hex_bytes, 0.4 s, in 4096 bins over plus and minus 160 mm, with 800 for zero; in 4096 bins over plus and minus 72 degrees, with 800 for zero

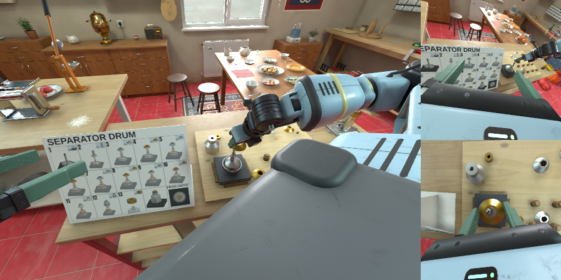R 104 412 416, -18 90 41, 91 -1 41, 55. L -260 208 162, 32 38 87, 95 -12 -29, 110. Base. Head -38 44. Camera 584, 0 69 72, 100 0 0

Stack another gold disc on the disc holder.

7EC7388128108007E7974800800800800800800000800800800800800
